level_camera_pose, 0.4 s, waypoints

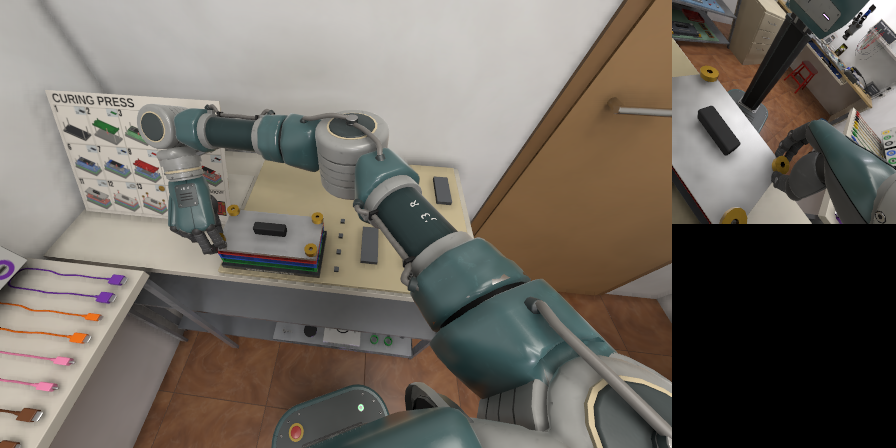R -246 457 302, -2 100 2, 23 2 -97, 19, tips 15 29 124, 24 62 125, 6 64 125, -10 43 56, -22 41 51. Base. Head -17 53. Camera 569, 0 80 59, 100 0 0
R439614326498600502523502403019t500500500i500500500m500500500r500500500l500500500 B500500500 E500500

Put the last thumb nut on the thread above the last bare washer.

R439614326500600501470501405004t501513496i499493498m500494498l501500500
